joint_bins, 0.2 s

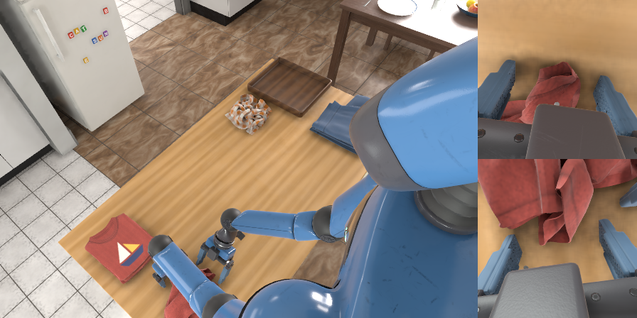R joints -24 12 59 37 -62 -83, 441 72 20, -2 57 -82, 100 3 0, 93. L joints -7 21 53 0 -74 3, 535 161 15, 0 0 -100, -6 -100 0, 94. Torso joints 844. Base. Camera 78 299 1213, 40 -44 -80, -76 -65 -2

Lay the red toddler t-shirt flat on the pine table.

128 128 127 128 129 127 252 128 128 128 128 128 128 255 128 128 128 128
